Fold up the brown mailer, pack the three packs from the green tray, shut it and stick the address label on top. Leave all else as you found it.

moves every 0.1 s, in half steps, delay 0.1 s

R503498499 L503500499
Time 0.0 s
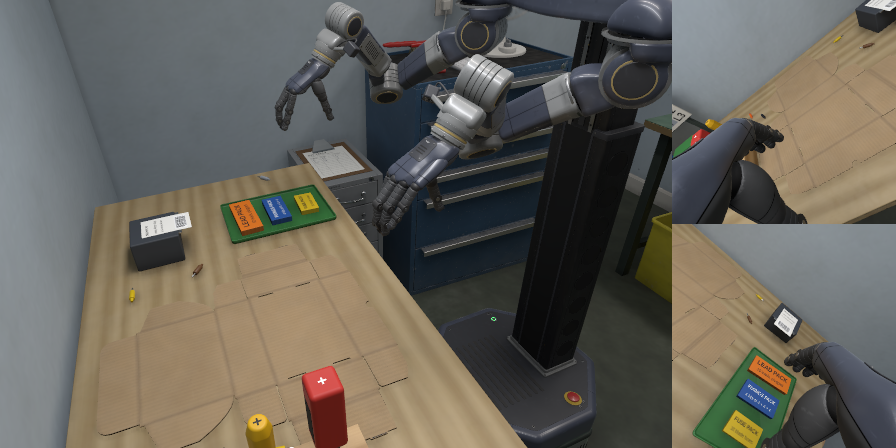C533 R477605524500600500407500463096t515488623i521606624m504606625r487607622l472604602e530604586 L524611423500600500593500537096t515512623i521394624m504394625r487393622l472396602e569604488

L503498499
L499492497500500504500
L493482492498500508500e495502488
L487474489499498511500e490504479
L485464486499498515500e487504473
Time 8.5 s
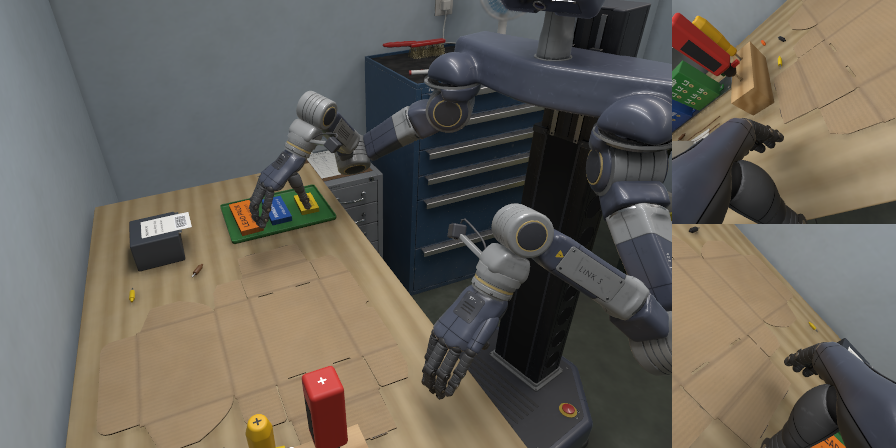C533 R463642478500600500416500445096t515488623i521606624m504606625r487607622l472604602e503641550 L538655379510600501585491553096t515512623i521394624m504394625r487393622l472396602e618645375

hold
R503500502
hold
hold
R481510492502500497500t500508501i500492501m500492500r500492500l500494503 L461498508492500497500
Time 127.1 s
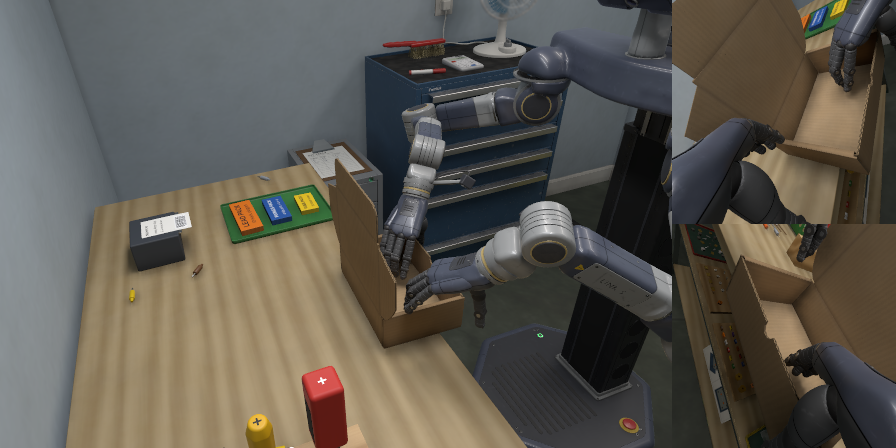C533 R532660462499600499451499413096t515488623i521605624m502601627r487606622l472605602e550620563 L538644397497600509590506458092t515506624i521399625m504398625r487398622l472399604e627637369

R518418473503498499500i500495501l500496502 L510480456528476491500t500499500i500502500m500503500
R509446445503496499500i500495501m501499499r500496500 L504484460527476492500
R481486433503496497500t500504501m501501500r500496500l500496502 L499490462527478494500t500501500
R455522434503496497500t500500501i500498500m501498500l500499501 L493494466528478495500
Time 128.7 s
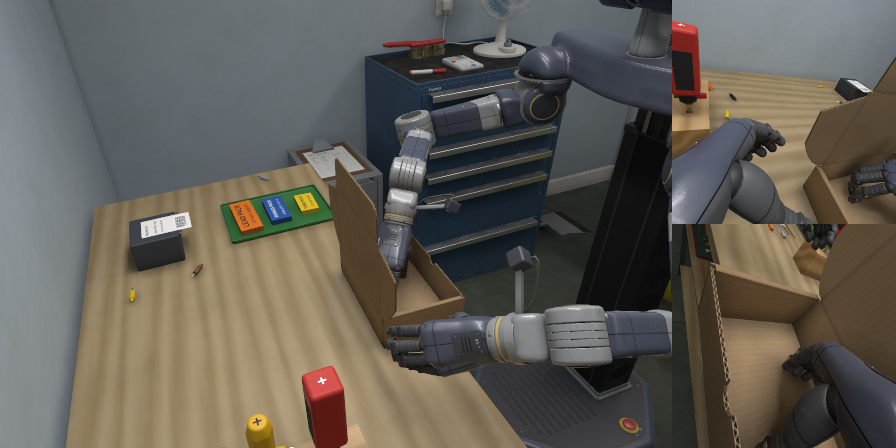C533 R521668442500600501458501409088t515495625i521598625m504598624r487599622l472600605e545623542 L524641386476558578596500530088t515505624i521401625m504401625r488401622l473404607e627648376

hold
Rm500502502
L499500506
Rm499502503 L493500536
L490500563
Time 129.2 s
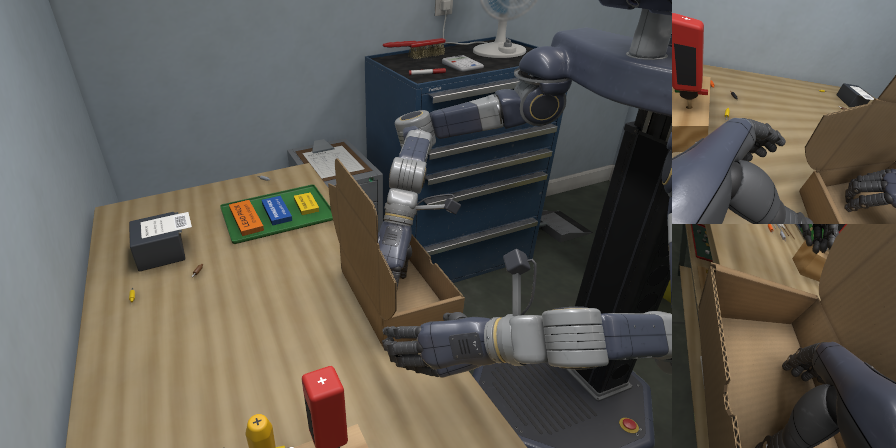C533 R521668442500600500458500409088t515495625i521598625m504597624r487599622l472600605e545623543 L524641387475557578595500530088t515505624i521401625m504401625r488401622l473404607e627649377

L508500552
R502518505m500503502 L530500526
Rm500503502 L537500514
Rm500504501 L535500515
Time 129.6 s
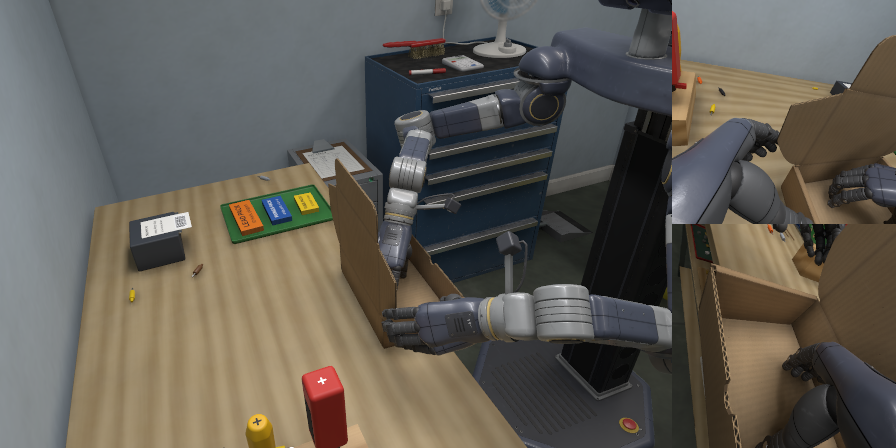C533 R521668442499600500459500409088t515495625i521598625m504597626r487599622l472600605e545623543 L527641397475558578595500530089t515505624i521401625m504401625r488401622l473404607e631653380

L533500519e526514505
L532500532500500500500i500503501
Rm499505501 L529498559500496500500i500505501
L518498584500490500500i501507502
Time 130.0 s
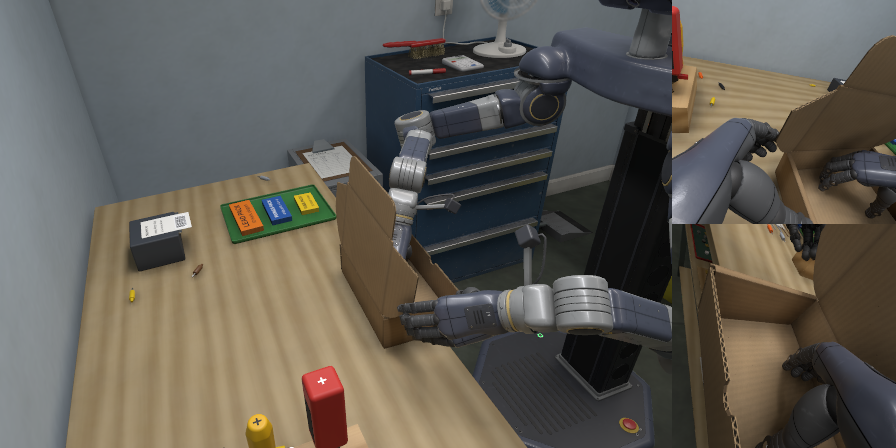C533 R521668442499600500458500409088t515495625i521598625m504597625r487599622l472600605e545623543 L534641402474558577595500532091t515505624i520397624m504401625r488401622l473404607e636658383

Rm499506501 L489500594500486500500i501507502
Rm500506501 L461500590500482500500i502507502
Rm500506501 L438502571500482500500
Rm500506501 L429502547500484500500i502504501e449484502
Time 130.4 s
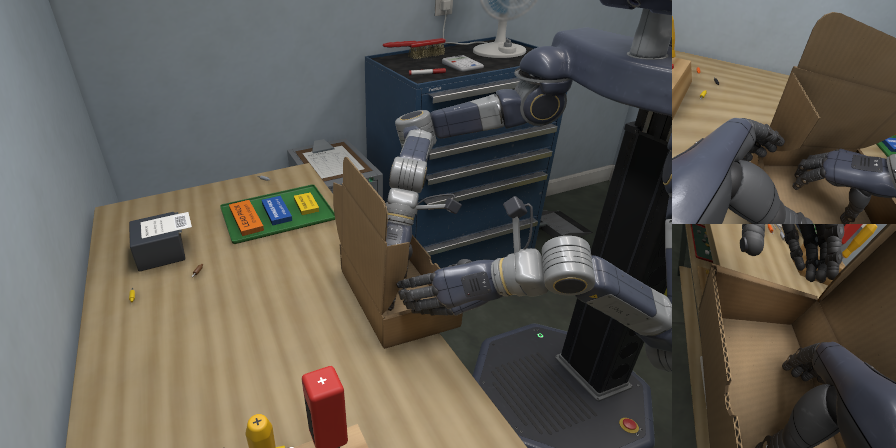C533 R521668442499600500458500409088t515495625i521598625m504598625r487599622l472600605e545623543 L529641420464558573590500544087t515505624i520404626m504401625r488401622l473404607e631661388

Rm500506501 L446500522500490500500i502500500
L470500504i501497499
L489500500i500496499
L504500500500502500500i499496499
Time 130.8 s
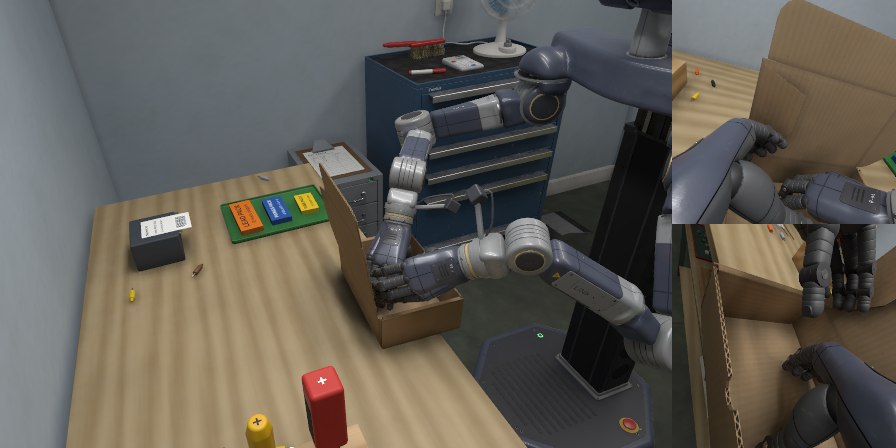C533 R521668442499600500458500409089t515495625i521598625m504599625r487599622l472600605e545623543 L519641424459558571587500550086t515505624i522405626m504403625r488401622l473404607e626658388

L537500490500508500500m500498501
L567500477500516500500
L569500458500520500500m500499500
L555500445500518500500
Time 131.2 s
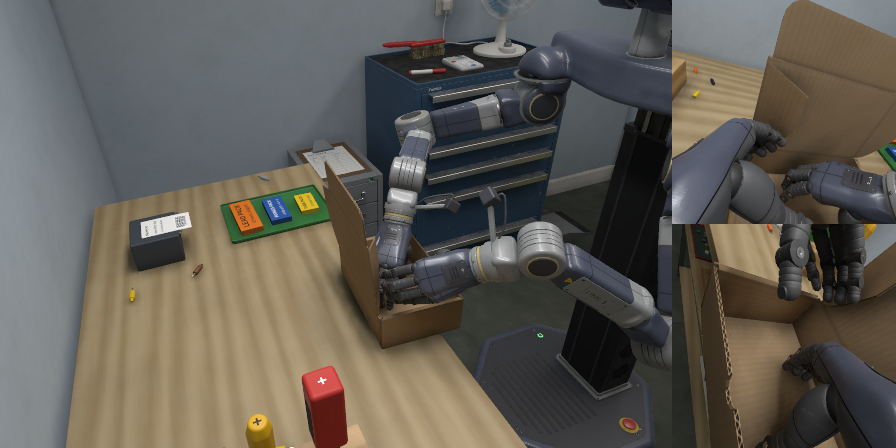C533 R521668442499600500458500409089t515495625i521598625m504600625r487599622l472600605e545623543 L529641421465558574590500543088t515505624i521403626m504401626r488401622l473404607e634661387

Rm500503502 L538500449500516500500i500498500e527494483
L526500457500512500500e517490481
L518500460500510500500i500499500m500501500
Rm501504501 L518496460500508500500i500501500
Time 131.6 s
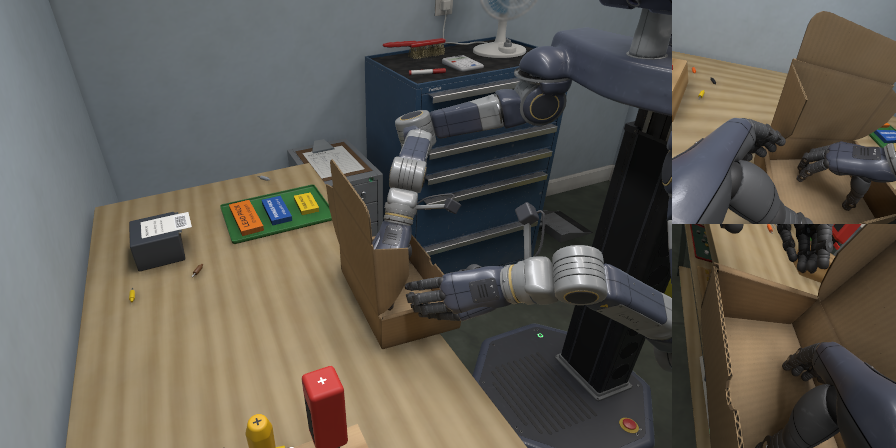C533 R521668442499600500458500409089t515495625i521598625m504599626r487599622l472600605e545624543 L537641411473558577594500533089t515505624i521400626m504401625r488401622l473404607e638660384

L538478469501506498500
Rm501503501 L555464480
L541474492
hold
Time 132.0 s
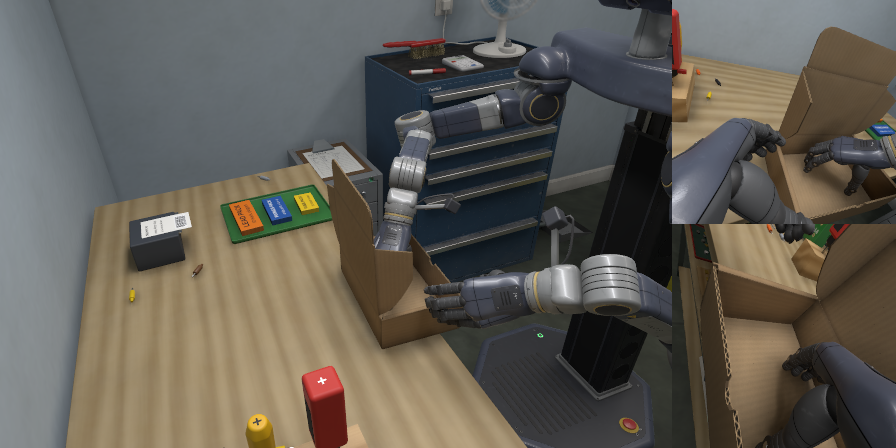C533 R521668442499600500458500409089t515495625i521598625m504599626r487599622l472600605e545624543 L546636405475558578595500530088t515505624i521402626m504402625r488401622l473404607e642659383

hold
hold
Rm500503501 L500498500
R505512504 L498500504497502501500
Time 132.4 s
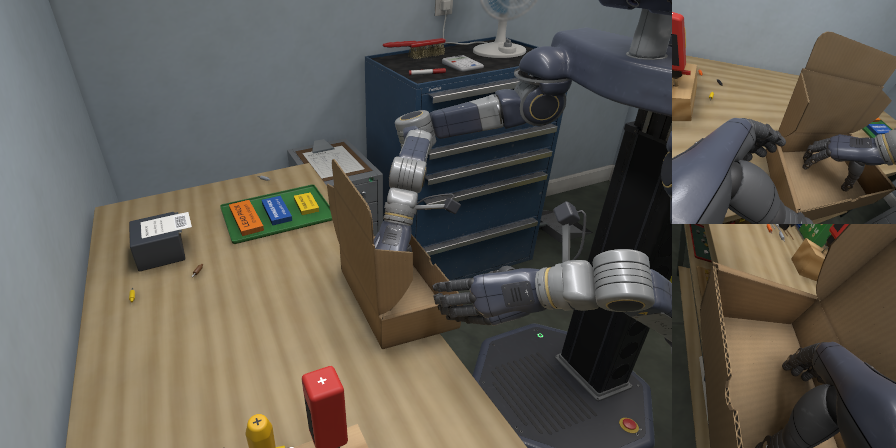C533 R521668442499600500458500409089t515495625i521598625m504599626r487599622l472600605e545624543 L546636405476557578595500530088t515505624i521402626m504402625r488401622l473404607e642659382

R509476504 L491502525488510501500
R515436506 L483506549477518503500
R515406506m500498499e487448494 L482506562472522503500
R516404514501500498500m500497499e490448502 L485506563471522502500
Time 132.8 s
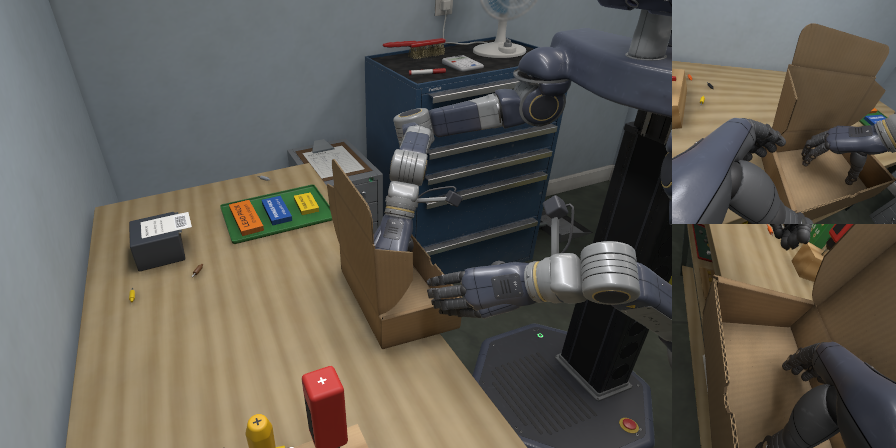C533 R522659443501600503458503409091t515495625i521598625m504602626r487599622l472600605e543617542 L544637411482566573598504521088t515505624i521402626m504402625r488401622l473404607e637656380

R504428535497506497500m500497499e499468526 L485506563471522502500
R489456561492512492500e511490555 L482506562472522503500
R478474580489516486500 L478510560472522503500
R476484590487520485500 L476512559472522503500e451464492
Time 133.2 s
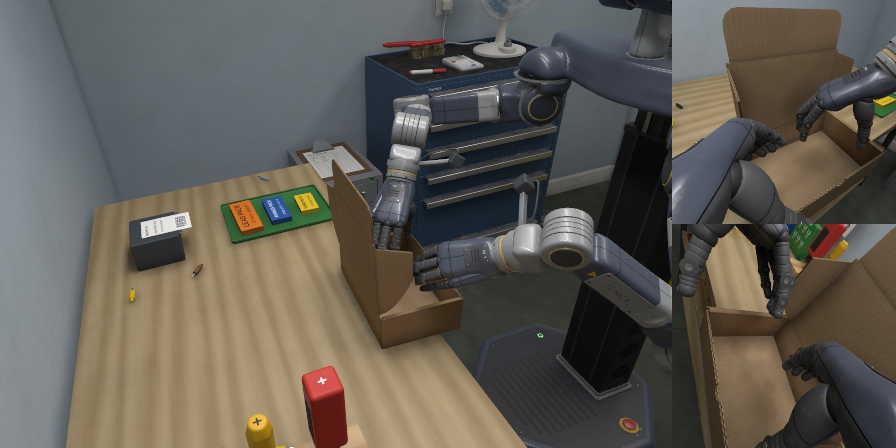C533 R522645452505600499453501412089t515495625i521598625m504599625r487599622l472600605e545614553 L540639424492580559600508502088t515505624i521402626m504402625r488401622l473404607e627649378

R476488590483522484500 L473516556472522503500
R477486586481522483500 L470520548472522503500
R480488581481522483500 L464528537472524503500
R480490574480522485500e546534555 L460534526472522503500
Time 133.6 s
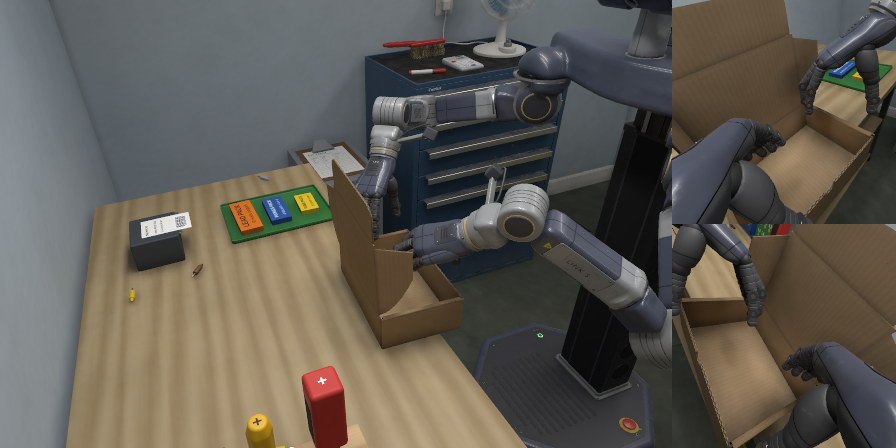C533 R516642471516597483439497421089t515495625i521598625m504599625r487599622l472600605e554622569 L533644435500591541598508483088t515505624i521402626m504402625r488401622l473404607e615642378

R481492568479522484500e543530545 L462540516472522503500
R483492564479522482500e542530538 L469546510472522505500
R483492558479522482500e538530528 L475552507472522505500
R481494553479520484500e535530520 L482556505472522503500
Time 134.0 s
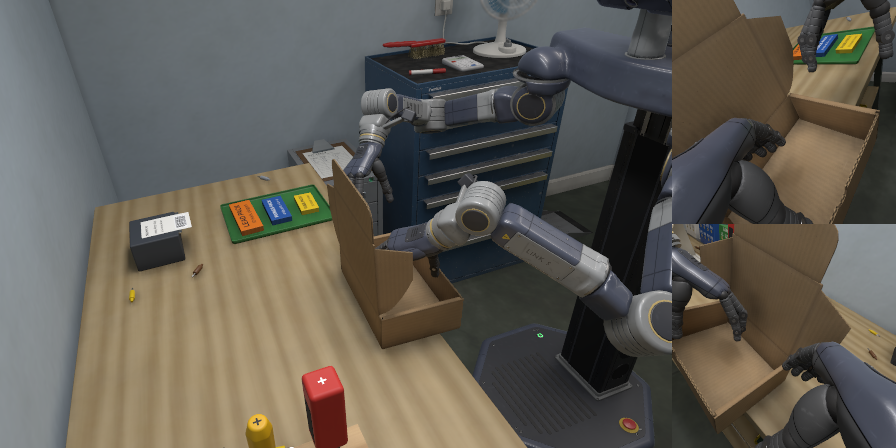C533 R512640485524590465425494434089t515495625i521598625m504599625r487599622l472600605e564629578 L525654437504598519593504464088t515505624i521402626m504402625r488401622l473404607e607638381

R474496545479520484500e527528512 L490556502472522503500
R467500536479522484500e518524504 L495554502472520503500
R461502518479522484500e507522494 L497540501483512504500
R458506501477520483500e498520484 L501524498
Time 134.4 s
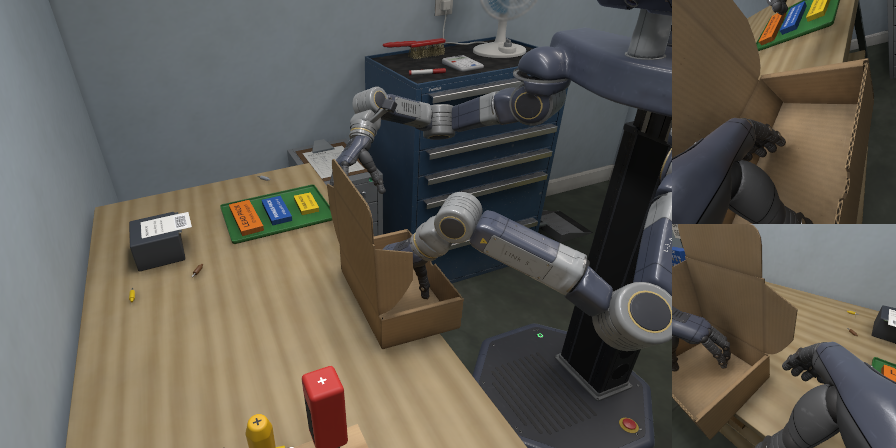C533 R505639493527579446415494448089t515495625i521598625m504599625r487599622l472600605e569634580 L522666437504600499586496450088t515505624i521402626m504402625r488401622l473404607e604637383

R458508486477520483500 L503518497500500500500
R461508474479522484500 L504518500
R466508468478522486500 L504518500
R471508466478520486500 Lm500499502
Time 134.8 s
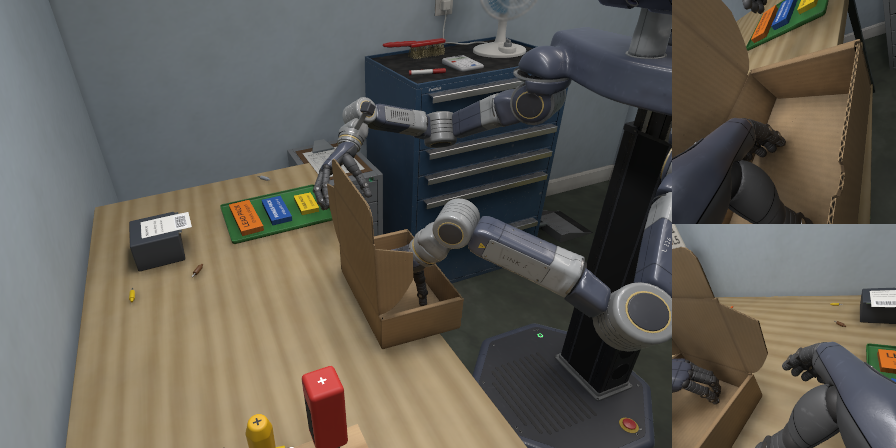C533 R496641489527565429407498463089t515495625i521598625m504599625r487599622l472600605e568639574 L522668437501600499586499449088t515505624i521402626m504402624r488401622l473404607e606638383

R482506477486512492500 L503516497
hold
Lm499498502
hold
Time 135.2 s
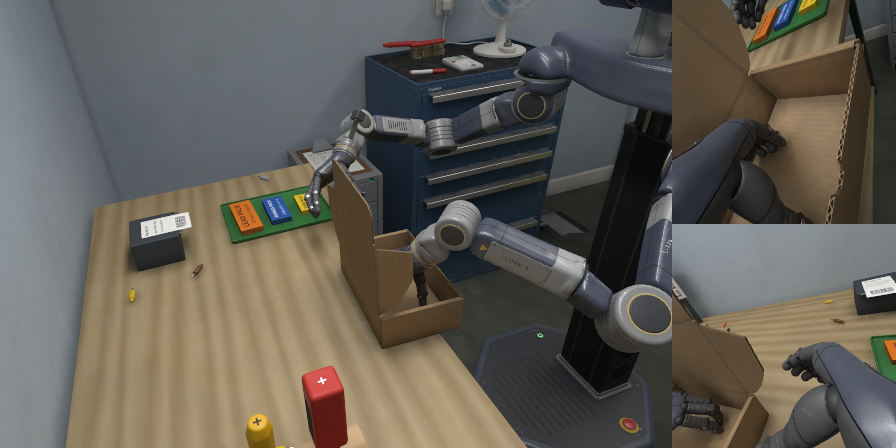C533 R493641485525557422405500470089t515495625i521598625m504599625r487599622l472600605e567641572 L522668437500600499586500449088t515505624i521402626m505403624r488401622l473404607e606639383

R502498495 Lm499497502
R514498467500502500500
R528500442e493500495
R537500460500502500500 Lm499496502
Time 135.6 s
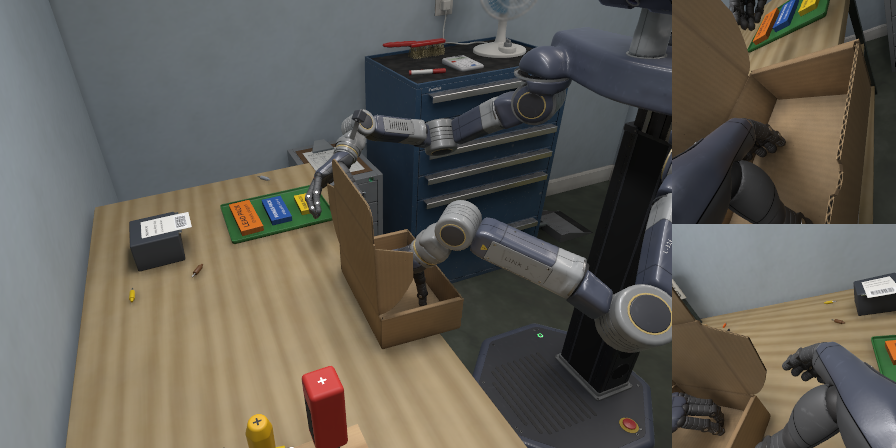C533 R495641480524557421404500471089t515495625i521598625m504599625r487599622l472600605e567641572 L522668438500600499586500449087t515505624i521402626m504403625r488401622l473404606e606639383

R543500493
R540500509 Lm499496502
R536500507
R539500502 Lm499495502
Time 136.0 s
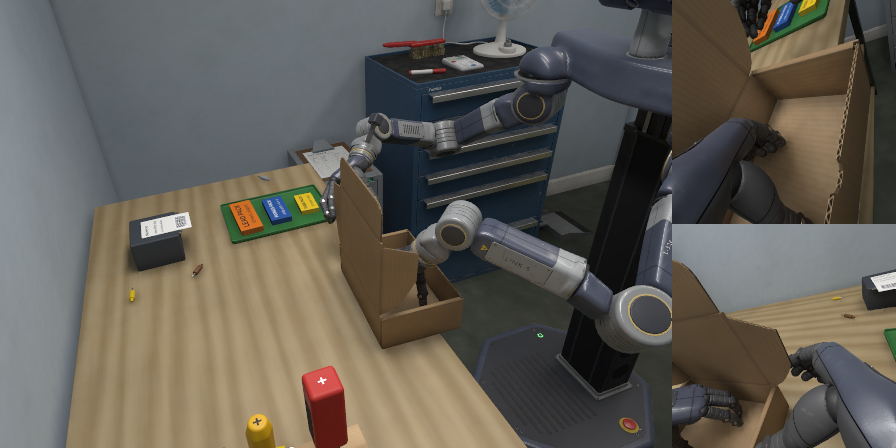C533 R504641478523557421404499472090t515495625i521600625m504599625r487599622l472600605e572644575 L522668437500600499586500449088t515505624i521402626m504403625r488401622l473404606e606639383

R545500491
R557500466501504498500i500495501e513506506
R562500438501510498500 Lm499494501
R543500416500516500500i501493502 Lm499493501
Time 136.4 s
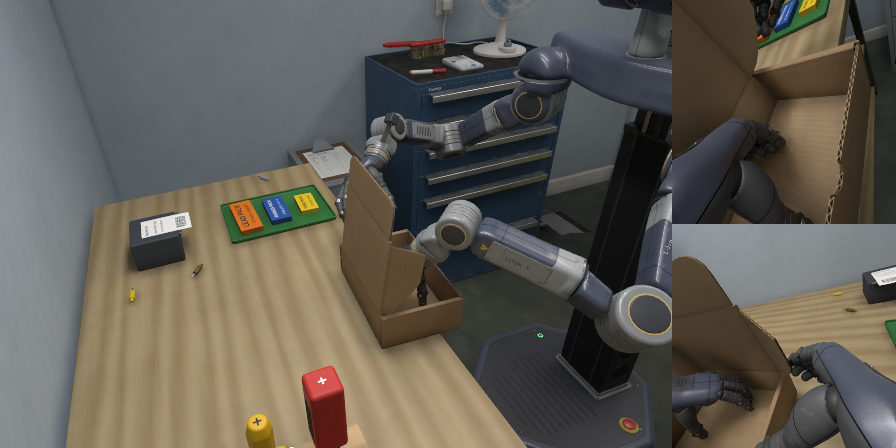C533 R514641474520557421403500475091t515495625i520602624m504599625r487599622l472600605e575647575 L522668438500600499586500449087t515505624i521402626m504403626r488401622l473404606e606639383

R514500403500518500500i502494502
R486500407500518500500i503494502
R467500422500516500500i502496501 Lm499493501
R467500451500510500500i502500500
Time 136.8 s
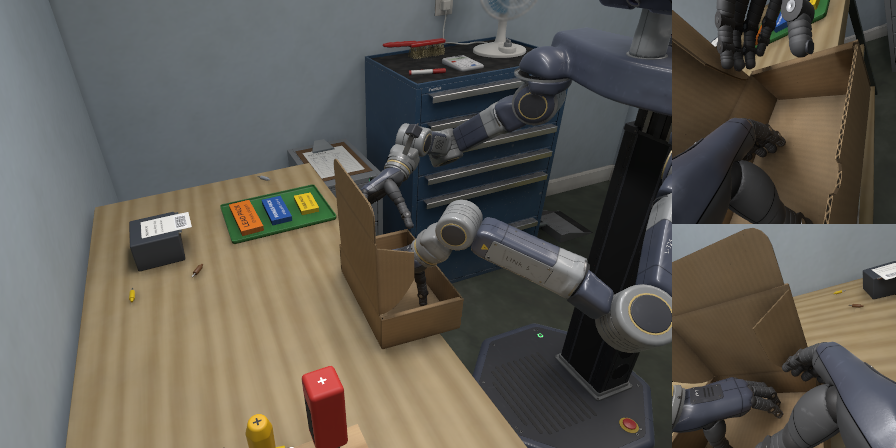C533 R515641456509557419401500489087t515495625i521594627m504599625r487599622l472600605e565647562 L522668437500600499586500449088t515505624i521402626m504402626r488401622l473404606e606639383

R477500479i501502499 Lm499493500
R492500494i499504499e493492497
R505500504e501496507 Lm500496500
R527500529500492500500m501502500e521504531
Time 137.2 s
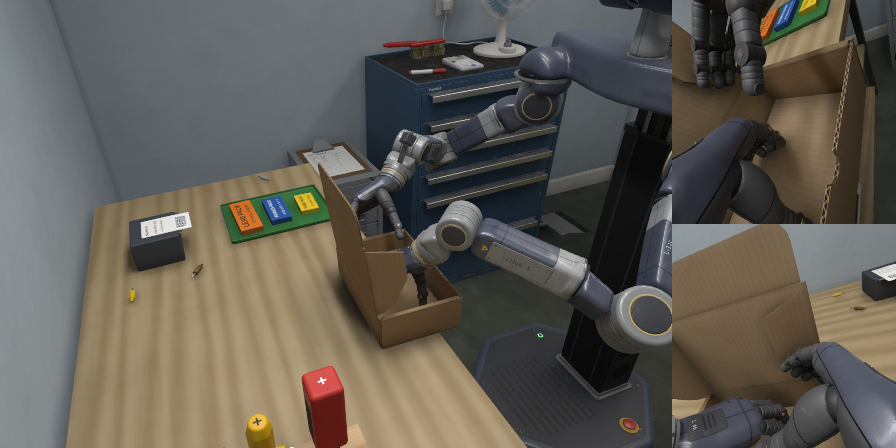C533 R511641451507557418400500492087t515495625i522597626m504597625r487599622l472600605e563646561 L522668437500600499586500449089t515505624i521402626m503399625r488401622l473404606e606639383

R543500556500484500500m501502500e542506553 Lm500497501
R534500572500480500500i500502500e549500563 L504516502m500498502
R515500574500482500500i500502499e545494557
R503500563500484500500m499500500e533492543 Lm500499502
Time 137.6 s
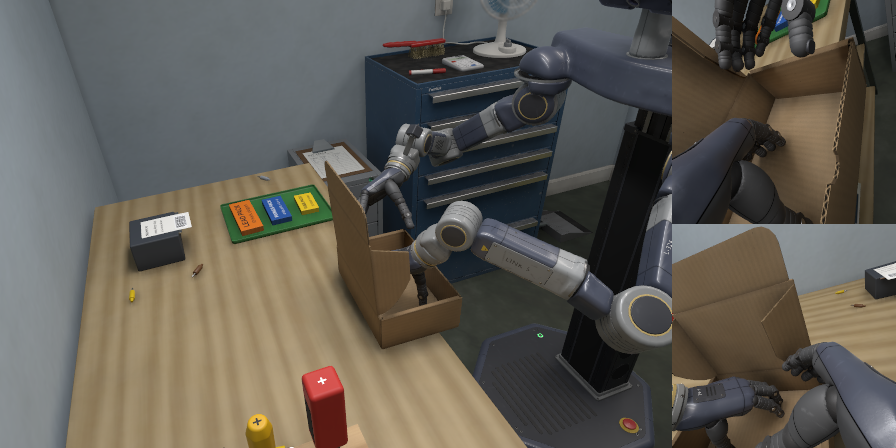C533 R518641464515557419402500482089t515495625i521598626m505599625r487599622l472600605e573647573 L522668437500600499586500449089t515505624i521402626m503399625r488401622l473404606e606639383

R498500549500488500500e524494530
R494500543500490500500e517494521 Lm501499501
R495496541500490500500
R515480546 Lm501499501
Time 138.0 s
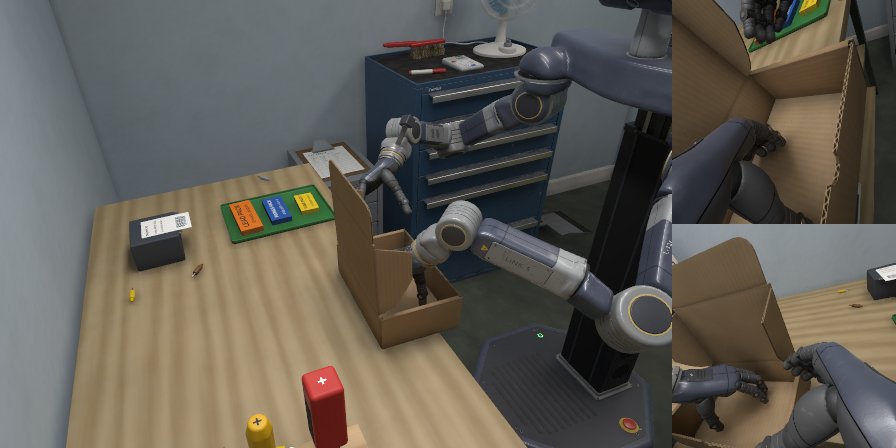C533 R517641475522557421404500473090t515495625i521599625m504599625r487599622l472600605e577646578 L522668437499600499586500449089t515505624i521402626m503400625r488401622l473404606e606639383

R534464546 Lm501500502
R529472528i500499501
R511490509
hold
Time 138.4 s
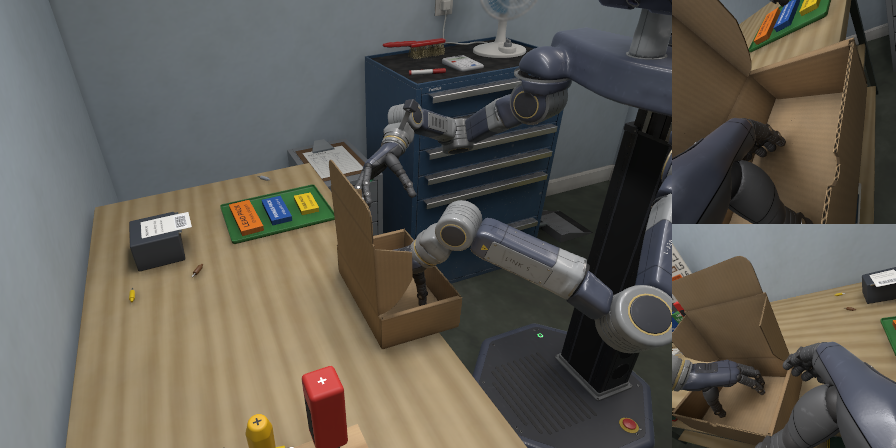C533 R522636482523557421404499472090t515495625i521599625m504599625r487599622l472600605e582645582 L522668437499600499586500450089t515505624i521402626m504400625r488401622l473403606e606639383

Lm501501501
R500498496502500501500t500503500i500497500m500496500r500497500l500499501
R498482484503506512500t500511500i500490500m500488500r500489500l500492503 Lm501501501
R498466471504514526500t500511500i500490500l500491504
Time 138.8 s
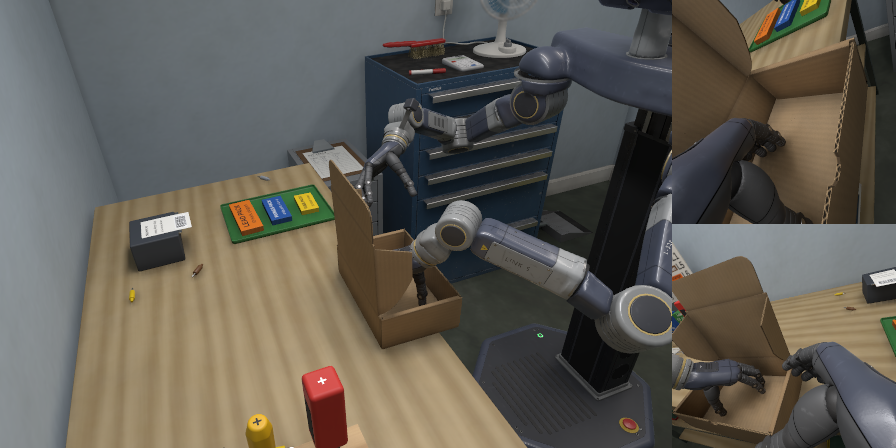C533 R522635482522558422404499472086t515496625i521596626m504597625r487598622l472599605e580644582 L522668437499600499586500450089t515505624i521402626m504400625r488401622l473403606e606639383

R496456463504516530500t500510500i500490500m500488500r500489500l500488503e473484492
R495454461504516530500t500510500i500491500m500488500r500489500l500487501e464482487 Lm501501502
R494454460507514529500t500510500i500490500m500488500r500489500l500489500 Lm501502502
R494452458509514528500t500509500i500490500m500488500r500488500l500490500
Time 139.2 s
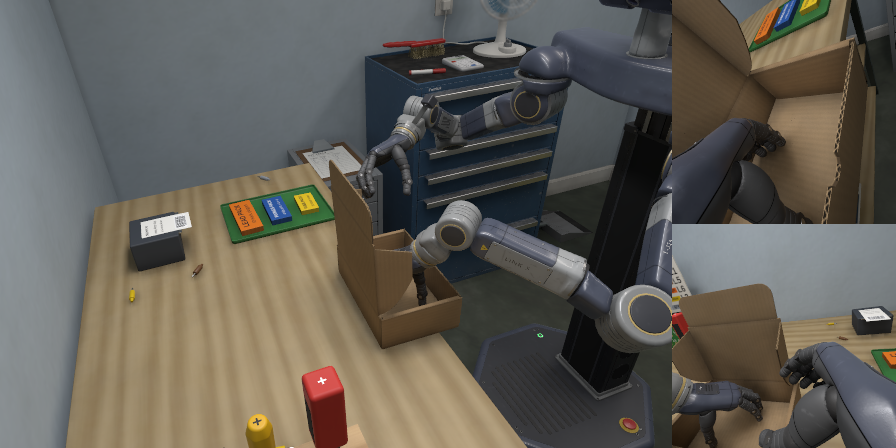C533 R520626474499563423404478483057t515510625i521583626m504581626r487583622l473582610e573640579 L522668437499600499586500450089t515505624i521402626m504400625r488401622l473403606e606639383

R494452458510512526500t500509500i500488500m500495500r500493500l500497500
R493452457512512523500t500509500i500494500m500495500r500494500l500496500
R493452457515510520500t500503500i500495500m500497500r500496499l500497500e431442454 Lm501502502
R493450457517508516500t500504500e433430453
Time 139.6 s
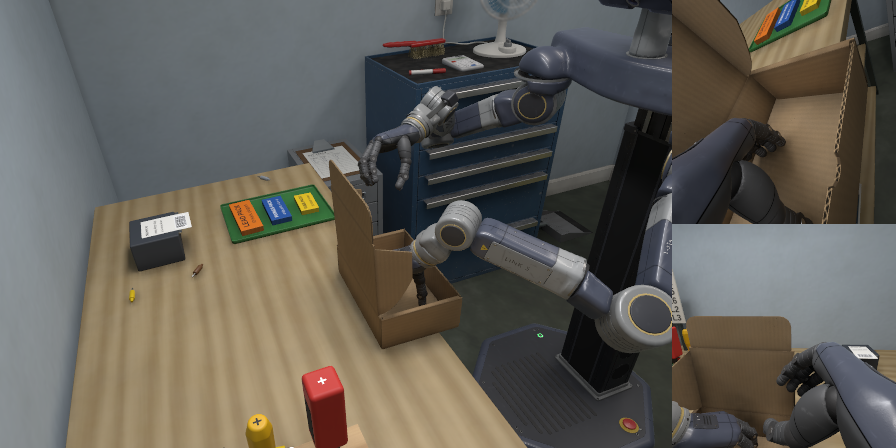C533 R518615465480568430409461489036t515521625i521572626m504572625r487573622l473575609e558631569 L522668437499600499586500450089t515505624i521402626m504400625r488401622l473403606e606639383

R493450457519508513500t500505499i500495499m500498500l500498500e438424447 Lm501503502
R491452457521508511500t500503500i500499500r500499500e445420441
R488452458523506508500e454416440 Lm501503501
R488452458524504504500t500499500i500502500e463416440
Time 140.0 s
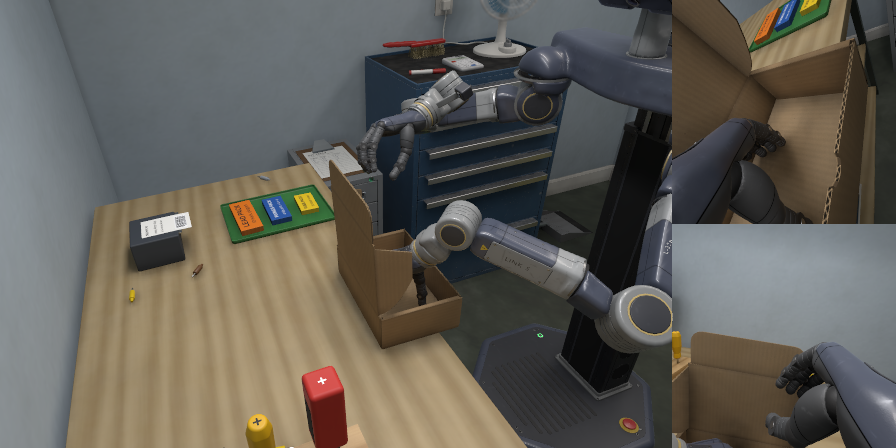C533 R515605456469575442412454487030t515525624i521569626m504570625r487571621l473573609e546613557 L522668437499600499586500450089t515505624i521402626m504401625r488401622l473403606e606639383

R487450459526504501500e470412434
R483450460529504499500
R477450464530502496500
R468456468532502492500 Lm501504502
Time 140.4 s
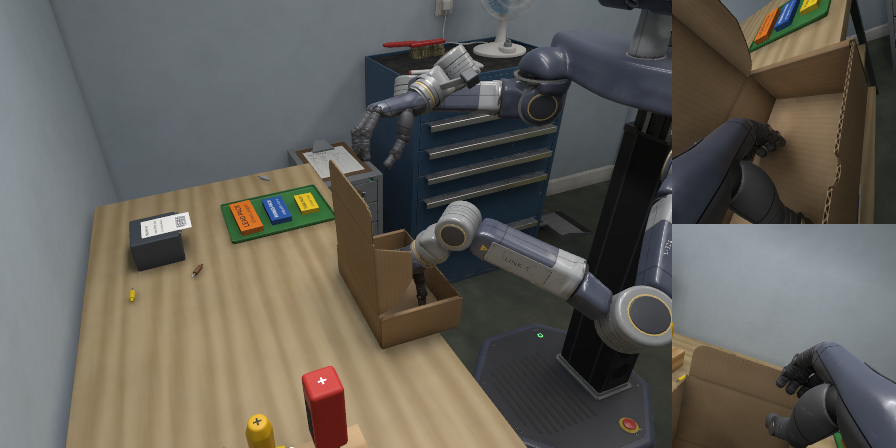C533 R511594447468586460412457480031t515524624i521570625m504570625r487570621l473573609e542595542 L522668437499600499586500450089t515505624i521402626m504401625r488401622l473403606e606639383

R457472474533502490500
R451492478532502488500
R452512481530502487500
R459520484527500488500e507476444
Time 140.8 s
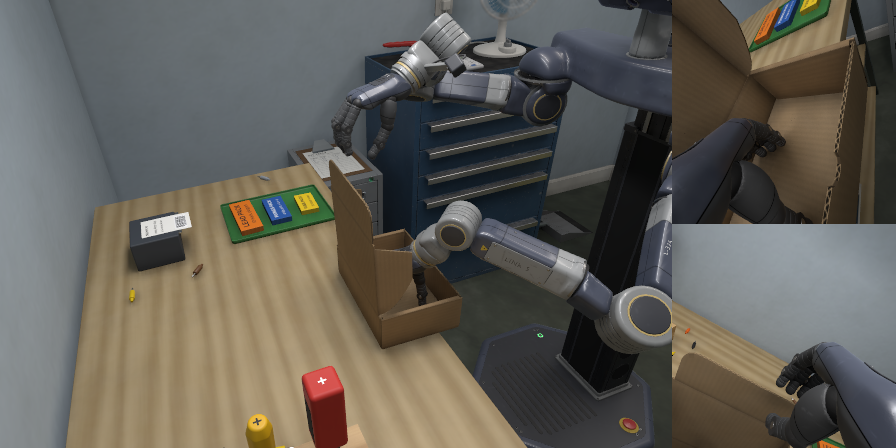C533 R502590442476595483408472472032t515524624i521570625m504570625r487570621l473573609e543584527 L522668437499600499586500450089t515505624i521402626m504400625r488401622l473403606e606639383

R475514493517500492500e506484467 Lm501505502
hold
R501500503
hold
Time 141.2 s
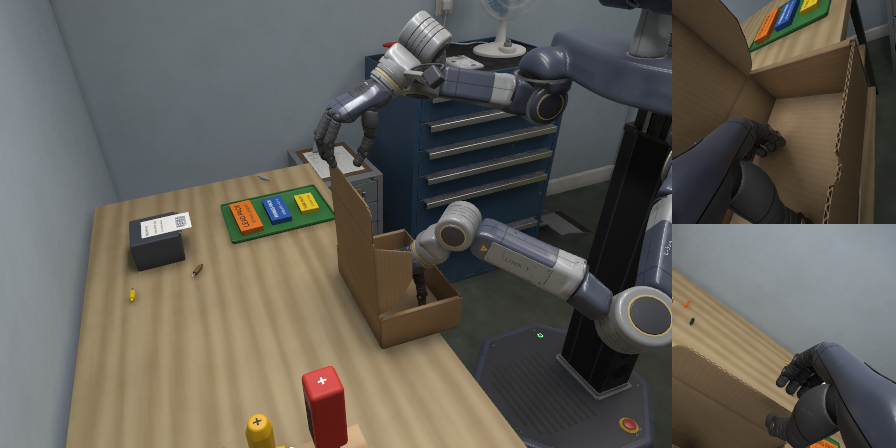C533 R498593441481598494407479470032t515524624i521570625m504570625r487570621l473573609e544582523 L522668437499600499586500450089t515505624i521402626m504401625r488401622l473403606e606639383

R500504500t500504500i500496500m500495500r500496500l500496500
R502526501500500504500t500505500i500495500l500491500 Lm501505502
R504548502499500508500t500505500i500495500m500494500r500496500l500495500
R503558503497500507500t500505500i500495500m500494500r500496500l500494500 Lm501506502
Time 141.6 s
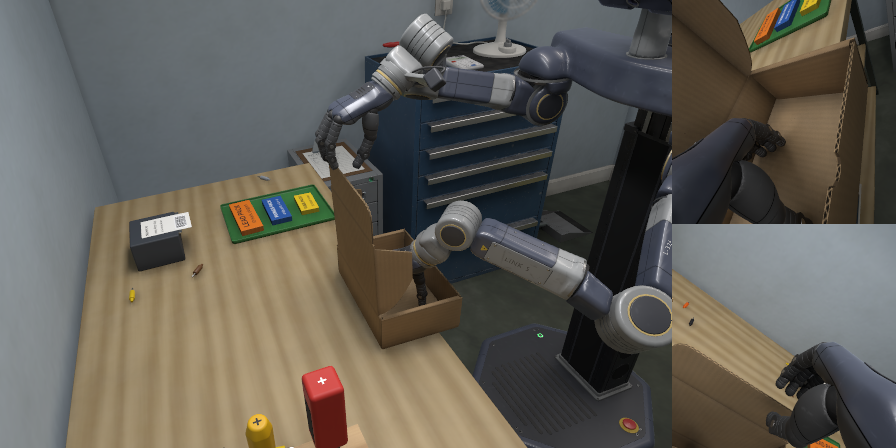C533 R498597441478597493407477470024t515527624i521566625m504565626r487567621l473567610e543586525 L522668437499600499586500450089t515505624i521402626m504400625r488401622l473403606e606639383

R503558503497500507500t500504500i500495500m500496500r500496500
R504558502497500507500t500504500r500496500e495530522
R504552500497500512500t500504499i500497499m500498499r500493500l500495500
R503532503493500521500t500503500i500496500m500496500r500497500
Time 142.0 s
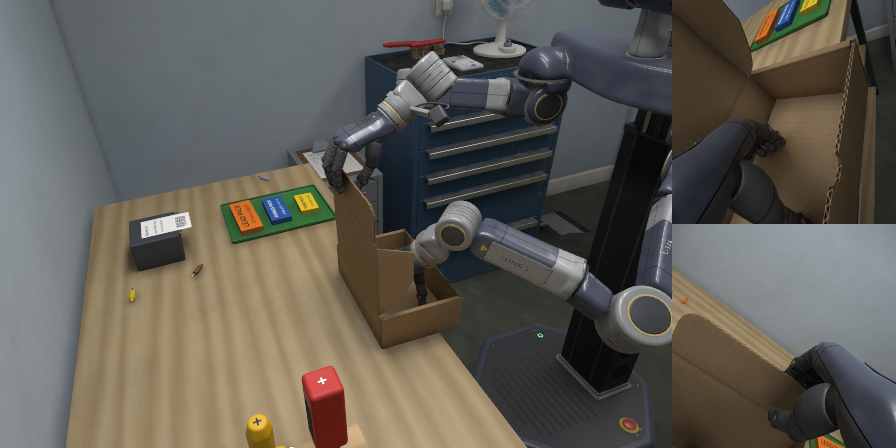C533 R499609441472596491409470471014t515532624i521561625m504561626r487562621l473563610e541593530 L522668437499600499586500450089t515505624i521402626m504401625r488401622l473403606e606639383

R503514503490500528500t500504500i500496500r500496500
R505504502490500533500t500501500r500498500
R505504502489502535500t500506498i500499499m500500499r500496500l500499500 Lm501506502
R505506502489502535500t501514495i500496497m500498498l500498499e500514515
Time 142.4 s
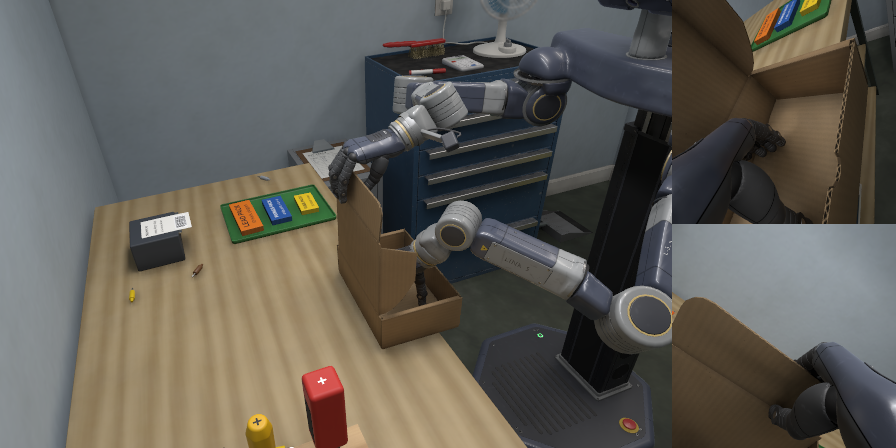C533 R499612441451586484418449473010t515533625i521557625m504557626r487558621l472560610e541598535 L522668437499600499586500450089t515505624i521402626m504401625r488401622l473403606e606639383

R505506502489500535500t502520493i500493497m501497498 Lm501507501
R507504503489500535500
R511500505487500534500m500497499r500498500l501499500
R520488509483494530500t502517494i500497499
